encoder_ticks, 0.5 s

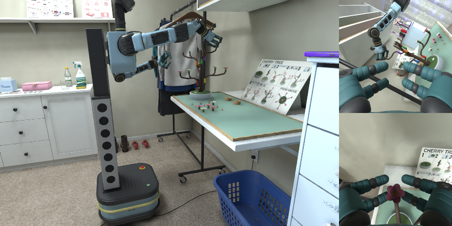R joints 101 15 -85 68 55 -67 144, 711 -37 1183, 80 7 -60, 9 -100 0, 20, tips 19 -19 109, 19 18 109, -19 18 109, -19 -19 108. L joints -16 34 19 122 130 -59 -48, 422 200 1097, 42 -89 17, -32 -32 -89, 24, tips 18 20 109, 19 -20 109, -19 -20 109, -19 20 109. Torso joints 710. Base. Camera -69 -1425 1168, 27 92 -29, 96 -29 -3
3196,2217,1086,2822,2677,1289,3686,20,19,-19,109,19,18,109,-19,18,109,-19,-19,108,1864,2435,2263,3431,3523,1371,1506,24,18,20,109,19,-20,109,-19,-20,109,-19,20,109,710,0,0,2048

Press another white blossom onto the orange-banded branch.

3218,2327,1103,2960,2730,1257,3670,20,19,-19,109,19,18,109,-19,19,109,-19,-18,109,1865,2436,2261,3431,3522,1372,1507,24,18,20,109,19,-20,109,-19,-20,109,-19,20,109,710,0,0,2048
